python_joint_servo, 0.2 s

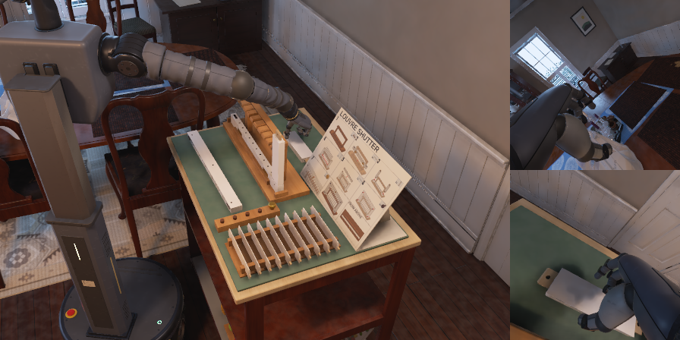R joints 19 72 -52 54 68 -26 61, 419 -712 62, 10 17 -98, 47 -88 -10, 43, tips 15 7 124, 15 87 125, 7 43 75, -10 40 66, -21 40 59. L joints 91 74 -72 131 53 -75 62, 518 285 493, 35 2 -94, -94 -5 -35, 43, tips 15 -7 124, 15 -86 125, 6 -43 74, -10 -40 66, -22 -39 59. Torso joints 901. Base. Camera -1218 -757 1191, 77 10 -63, 12 -99 -1
right.servo_j([0.326, 1.252, -0.907, 0.949, 1.182, -0.450, 1.059])
right.gripper.move(0.043)
right.move_thumb(0.015, 0.007, 0.124)
right.move_index(0.015, 0.087, 0.125)
right.move_middle(0.007, 0.043, 0.075)
right.move_ring(-0.010, 0.040, 0.066)
right.move_little(-0.021, 0.040, 0.059)
left.servo_j([1.596, 1.290, -1.260, 2.286, 0.926, -1.315, 1.087])
left.gripper.move(0.043)
left.move_thumb(0.015, -0.007, 0.124)
left.move_index(0.015, -0.086, 0.125)
left.move_middle(0.006, -0.043, 0.074)
left.move_ring(-0.010, -0.040, 0.066)
left.move_little(-0.022, -0.039, 0.059)
torso.move(0.901)
base.move(0.000, 0.000, 0.000)

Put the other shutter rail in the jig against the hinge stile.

right.servo_j([0.333, 1.220, -0.907, 0.909, 1.187, -0.440, 1.034])
right.gripper.move(0.044)
right.move_thumb(0.016, 0.006, 0.124)
left.servo_j([1.595, 1.289, -1.260, 2.285, 0.925, -1.315, 1.086])
